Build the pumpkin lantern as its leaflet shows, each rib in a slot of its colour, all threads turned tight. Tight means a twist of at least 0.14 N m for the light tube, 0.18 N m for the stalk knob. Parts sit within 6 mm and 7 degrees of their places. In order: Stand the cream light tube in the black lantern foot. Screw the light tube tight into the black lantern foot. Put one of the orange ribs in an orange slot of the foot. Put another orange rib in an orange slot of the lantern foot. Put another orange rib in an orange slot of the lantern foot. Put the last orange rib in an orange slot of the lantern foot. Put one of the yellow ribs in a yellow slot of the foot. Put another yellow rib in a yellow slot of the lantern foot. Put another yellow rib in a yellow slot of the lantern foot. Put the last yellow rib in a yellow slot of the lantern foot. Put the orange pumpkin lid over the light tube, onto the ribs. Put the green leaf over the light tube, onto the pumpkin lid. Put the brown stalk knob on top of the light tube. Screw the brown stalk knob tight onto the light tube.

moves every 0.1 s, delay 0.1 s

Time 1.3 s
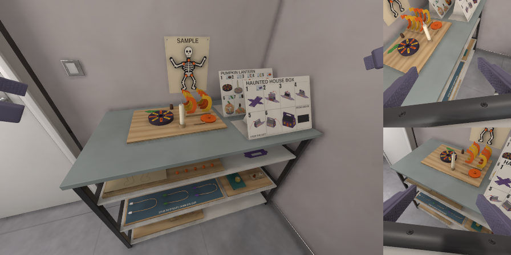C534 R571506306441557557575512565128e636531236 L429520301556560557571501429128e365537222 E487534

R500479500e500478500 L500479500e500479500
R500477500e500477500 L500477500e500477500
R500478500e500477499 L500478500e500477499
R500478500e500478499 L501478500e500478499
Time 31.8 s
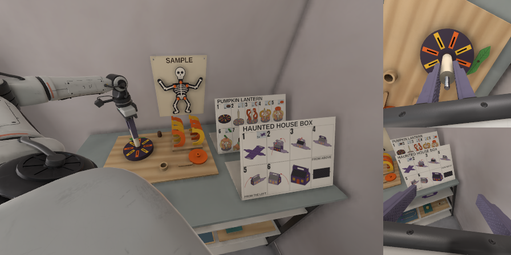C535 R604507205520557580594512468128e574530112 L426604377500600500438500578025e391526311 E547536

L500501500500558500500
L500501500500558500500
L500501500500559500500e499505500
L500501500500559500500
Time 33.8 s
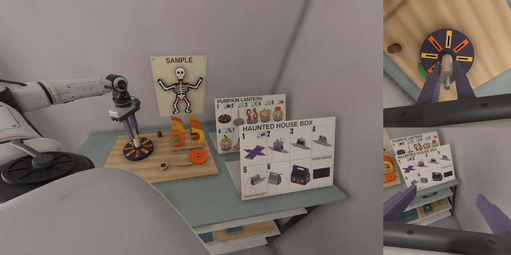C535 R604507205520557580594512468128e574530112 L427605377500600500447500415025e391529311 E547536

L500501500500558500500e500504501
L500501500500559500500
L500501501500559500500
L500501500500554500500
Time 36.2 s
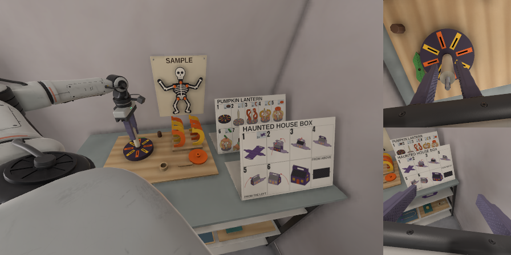C535 R604507205520557580594512468128e574530112 L427605377500600500515500401038e391529311 E547536

L500500500500441500500
L500500500500442500500
L500500500500442500500e500500500
L500500500500442499500
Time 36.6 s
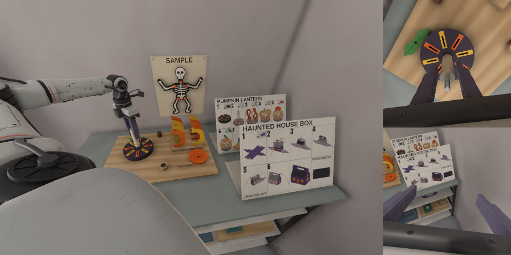C535 R604507205520557580594512468128e574530112 L426605377500600500585500448038e391528311 E547536

L500500500500441500500
L500500500500441500500e500499500
L501500500500442500500
L500500500500442500500
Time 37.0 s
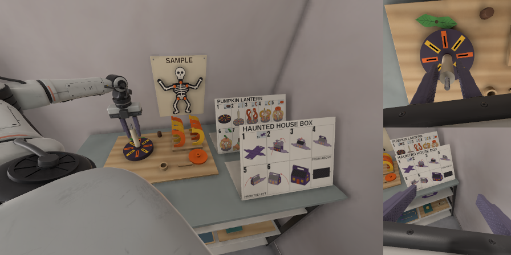C535 R604507205520557580594512468128e574530112 L427605377500600500590500543038e391528311 E547536

L500500500500441500500
L500500500500441500500e500500500
L500500500500442500500
L500500500500442500500
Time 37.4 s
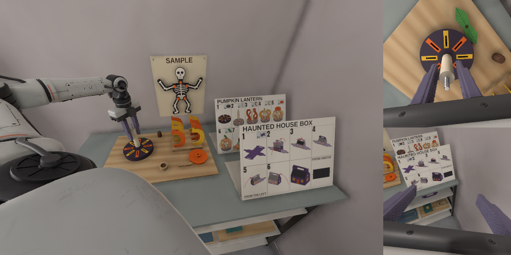C535 R604507205520557580594512468128e574530112 L427605377500600500535500594038e391527311 E547536

L500500500500442500500
L500500500500441500500e500500500
L500500500500445500462
L500500500500466500500
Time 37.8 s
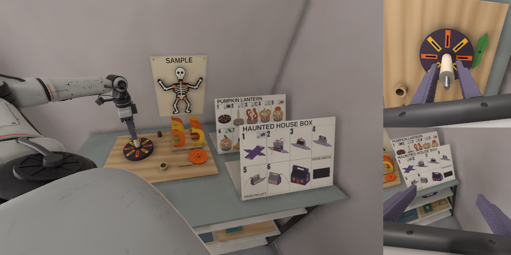C535 R604507205520557580594512468128e574530112 L427605377500600500451500587038e391526311 E547536

L500500500499488500500
hold
L500500500500500500500
hold
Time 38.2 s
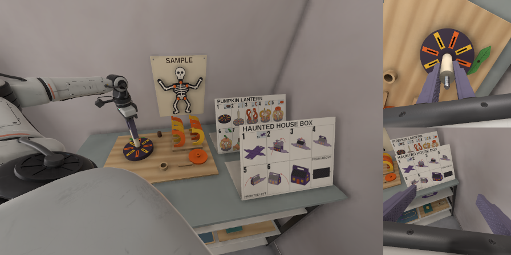C535 R604507205520557580594512468128e574530112 L427605377500600500435500576025e392526311 E547536

hold
hold
L499501500500525500500
L499501500500549500500
L499501500500557500500e499505500
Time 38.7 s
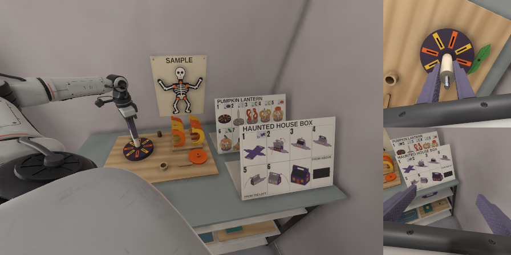C535 R604507205520557580594512468128e574530112 L427605377500600500455500590025e392526311 E547536

L499501500500558500500
L500501500500559500500
L500501501500559500500
L500501501500559500500
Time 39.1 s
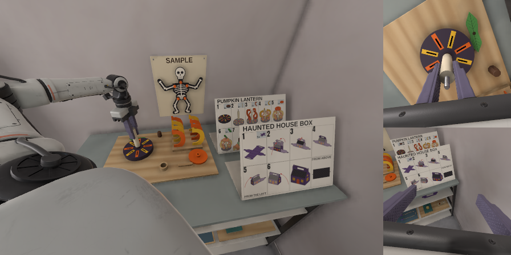C535 R604507205520557580594512468128e574530112 L427605377500600500540500592025e391527311 E547536

L500501501500558500500e499503499
L500501501500558500500
L500501501500559500500
L500501501500559500500
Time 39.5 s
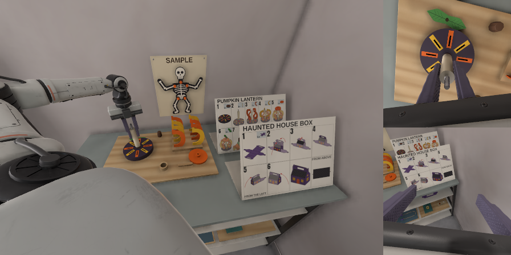C535 R604506205520557580594512468128e574530112 L426605377500600500592500539025e391527311 E547536

L501501500500559500500e499504500
L501501500500559500500
L501501500500558500500
L500501500500558500500
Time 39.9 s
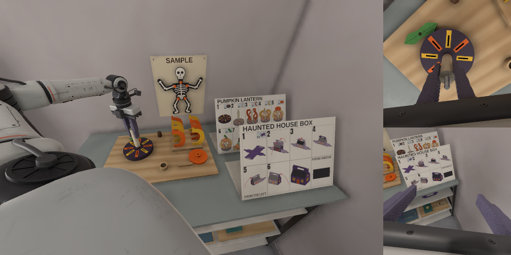C535 R604507205520557580594512468128e574530112 L426605377500600500589500454025e391528311 E547536

L501501500500559500500e500504501
L501501500500559500500
L501501500500559500500
L501501499500559500500
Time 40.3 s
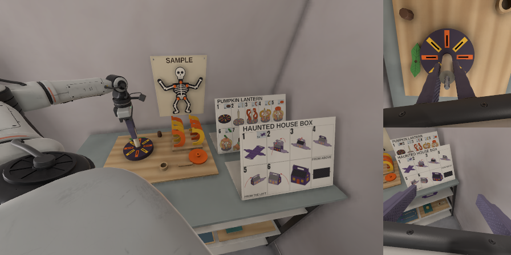C535 R604506205520557580594512468128e574530112 L426605377500600500521500402025e391529311 E547536

L501501499500558500500e500503501
L501501499500558500500
L499501500500559500500
L499501500500559500500
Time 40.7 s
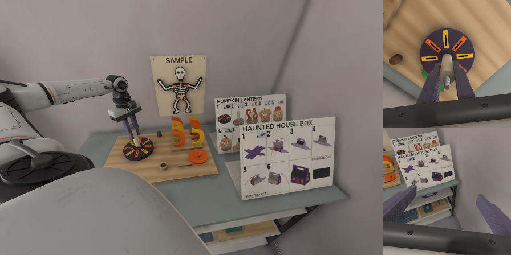C535 R604507205520557580594512468128e574530112 L427605377500600500430500428025e391530311 E547536

L499501500500558500500e499503499
L499501500500558500500
L499501499500555500500
L499501499500535500500
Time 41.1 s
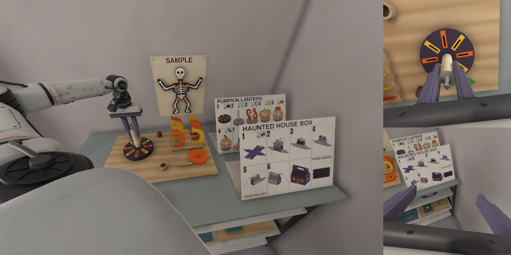C535 R604507205520557580594512468128e574530112 L427605377500600500400500507025e391530311 E547536

hold
hold
hold
L499501500500500500513
hold
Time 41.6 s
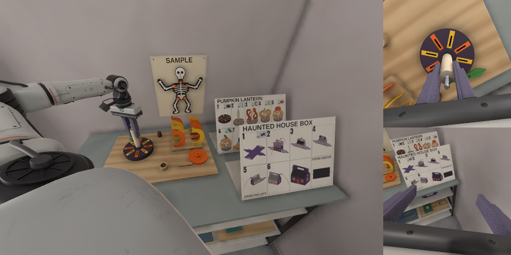C535 R604507205520557580594512468128e574530112 L427605377500600500404500528025e391530311 E547536

hold
hold
hold
hold
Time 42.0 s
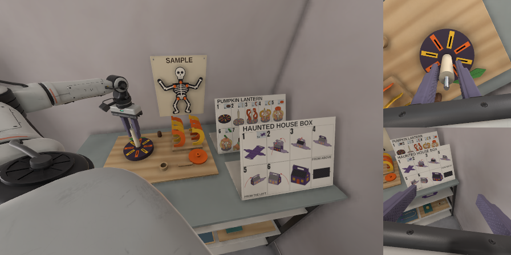C535 R604506205520557580594512468128e574530112 L427605377500600500404500528038e391530311 E547536

L500499500500487500500
L500499500500465500500
L500499500500449500500e499502499
L500500500500444500500
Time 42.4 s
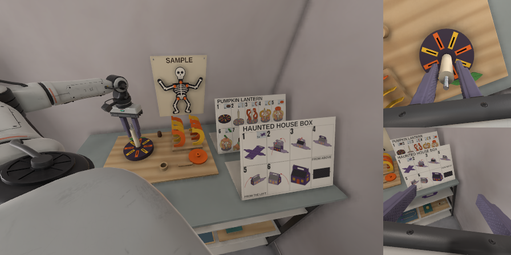C535 R604506205520557580594512468128e574530112 L426605377500600500400500504038e391530311 E547536

L500500500500444500500
L500500500500444500500
L500500500500444500500
L500500500500444500500e500500500
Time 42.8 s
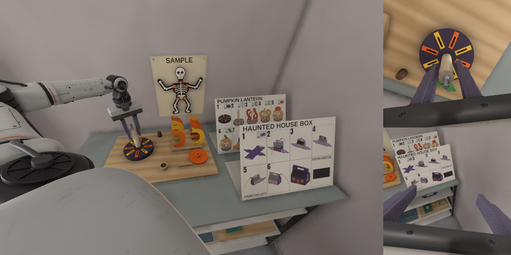C535 R604507205520557580594512468128e574530112 L426605377500600500438500421038e391529311 E547536

L500500500500444500500
L500500500500444500500
L500500500500444500500
L500500500500444500500e500500500
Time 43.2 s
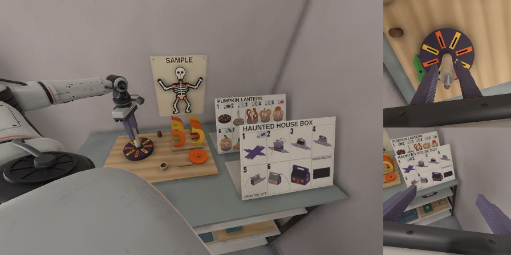C535 R604506205520557580594512468128e574530112 L426605377500600500517500401038e391528311 E547536

L500500500500444500500
L500500500500444500500
L500500500500444500500e500499500
L500500500500444500500
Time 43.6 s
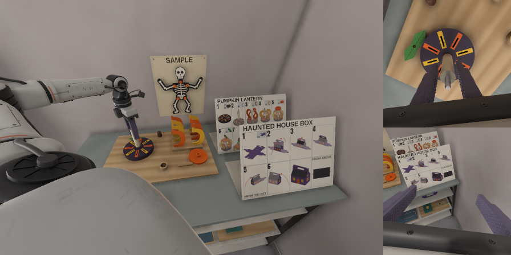C535 R604506205520557580594512468128e574530112 L426605377500600500585500447038e391528311 E547536

L500500500500444500500
L500500500500444500500e500500500
L501500500500444500500
L501500500500444500500
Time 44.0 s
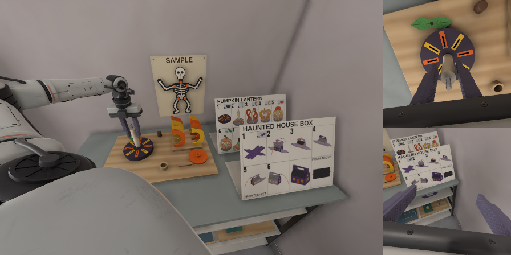C535 R604506205520557580594512468128e574530112 L426605377500600500598500518038e391528311 E547536

L500500500500457500462
L500500500500479500500
hold
hold
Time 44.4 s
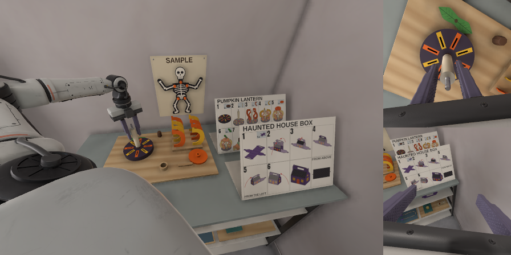C535 R604506205520557580594512468128e574530112 L427605377501600500571500570037e391527311 E547536

hold
hold
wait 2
L499502500500522500500
L499504500500544500500e499505500
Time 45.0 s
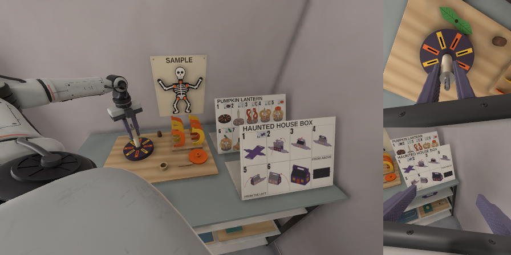C535 R604506205520557580594512468128e574530112 L427605377500600500571500571025e391527311 E547536

L499504500500552500500
L499504500500553500500
L499504500500553500500
L499504500500553500500
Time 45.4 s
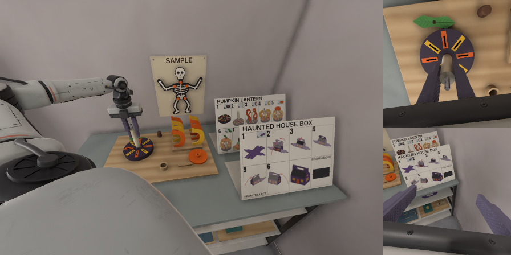C535 R604507205520557580594512468128e574531112 L427605377500600500600500498025e391528312 E547536

L499504500500553500500e499503499
L499504500500553500500e498505498
L498504500500553500500
L498504500500553500500
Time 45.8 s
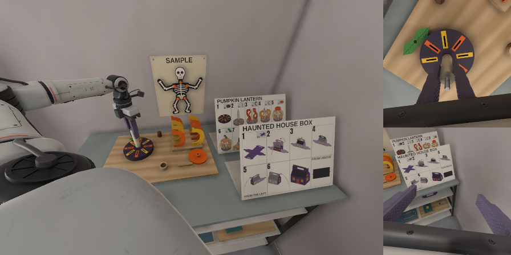C535 R604507205520557580594512468128e574530112 L427605377500600500576500435025e391529312 E547536

L498504500500553500500
L498504500500553500500
L498504500500553500500
L498504500500553500500e499502499
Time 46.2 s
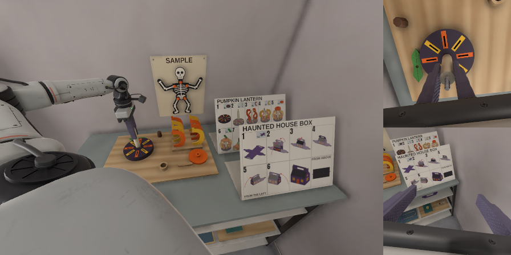C535 R604507205520557580594512468128e574530112 L427605377500600500507500400025e391529312 E547536

L498504500500553500500e498504498
L498504501500552500500e499503499
L498504501500545500500e499502499
L498504501500538500500
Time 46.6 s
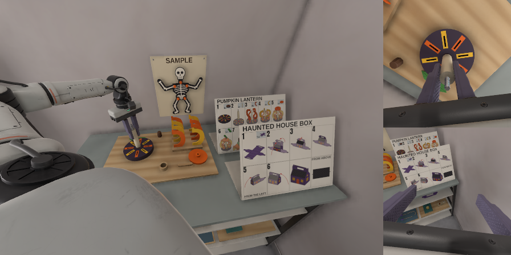C535 R604507205520557580594512468128e574530112 L427605377500600500435500424025e391530311 E547536

L499504501500535500500
L500504500500535500500
L500504500500536500500
L500504500500533500500
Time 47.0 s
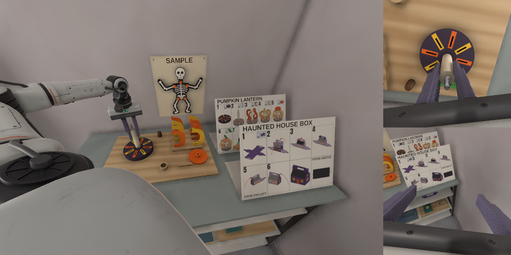C535 R604507205520557580594512468128e574531112 L426606377500600500406500466025e391530311 E547536

L500504501500521500500
L500504500500509500500
hold
hold
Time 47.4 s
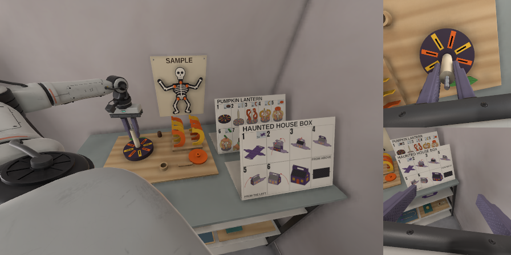C535 R604507205520557580594512468128e574531112 L426606377500600500400500496025e391530311 E547536

L502501498
L506499496
L510499491
L514499488
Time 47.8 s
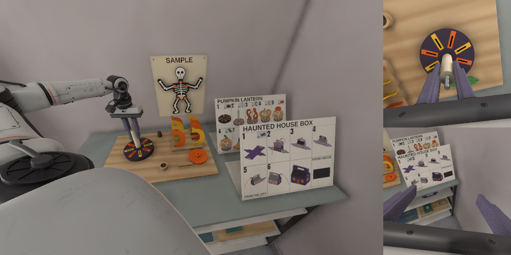C536 R604506205520557580594512468128e574530112 L428605375500600500400500497025e391530310 E547536

L514500488
L512501491
L507501495
L503501498
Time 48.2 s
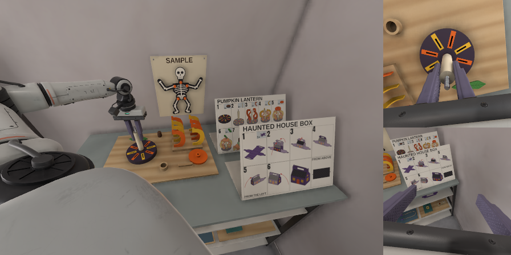C535 R604507205520557580594512468128e574530112 L433606371500600501400500497025e390529310 E547536

hold
hold
L500500500500500500500
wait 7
L500500500500500500520
hold
hold
hold
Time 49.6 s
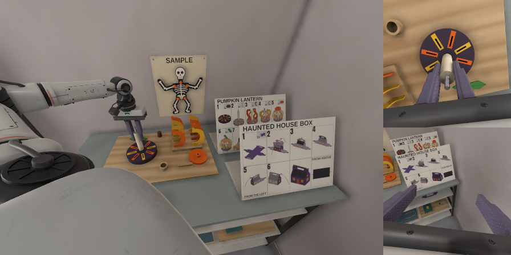C535 R604507205520557580594512468128e574530112 L433606371500600500400500497033e390529310 E547536

hold
hold
L500495500
L501475499
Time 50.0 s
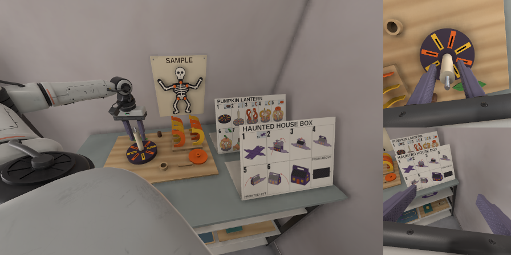C535 R604507205520557580594512468128e574530112 L433605371500600500400500497045e390529310 E547536

L501455499500499500473
L501446499500493500500
L503449500499484500500
L514465503499471500500
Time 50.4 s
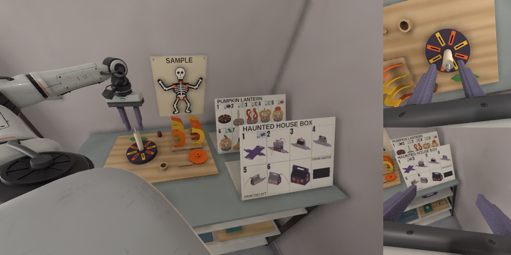C535 R604507205520557580594512468128e574531112 L434584371500600501401500486030e391528310 E547536

L528483505499459500500e516511525
L541501507500454500500
L549512509500455500500
L552517509500455500500
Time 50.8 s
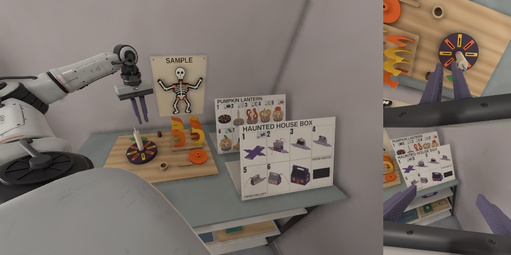C535 R604507205520557580594512468128e574531112 L450582374500600500429500430018e399534322 E547536

L552518509500455500500
L552518509500455500500
L550518509500456499500
L543520507501462499500
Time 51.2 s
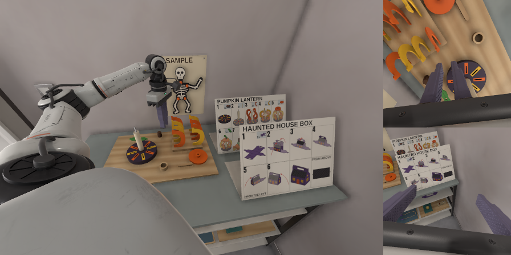C535 R604507205520557580594512468128e574531112 L472590377500600499488499401018e415543335 E547536

L532520505501472500500
L516513503501485500500
hold
L500500500
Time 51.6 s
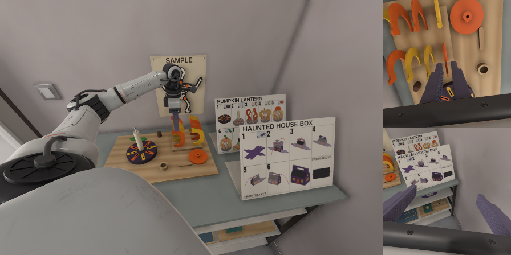C535 R604507205520557580594512468128e574531112 L481595379500600500514500401018e421546338 E547536

hold
L500504500
L500520501
L499534502499499499500
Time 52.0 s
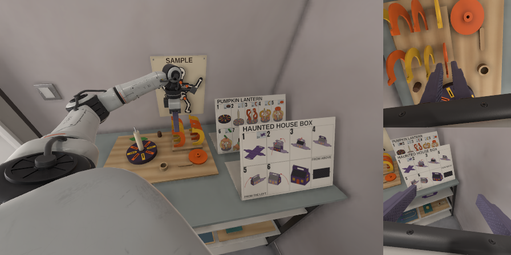C535 R604507205520557580594512468128e574531112 L481599379500600500514500401018e420547338 E547536

L499535501
L500526501
L500513500
hold
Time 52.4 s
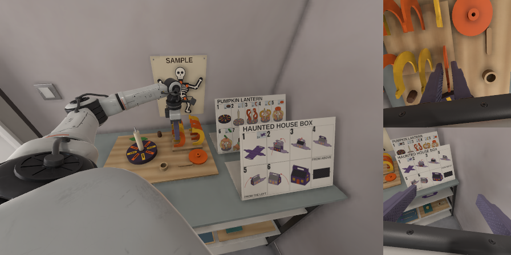C535 R604507205520557580594512468128e574531112 L481610379500600499515499401018e419548337 E547536

hold
L501500500500500500482
hold
hold
hold
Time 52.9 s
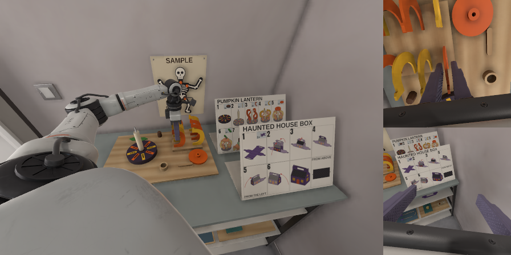C535 R604507205520557580594512468128e574531112 L481610379500600499515499401017e419548337 E547536

hold
hold
hold
hold
L500476500
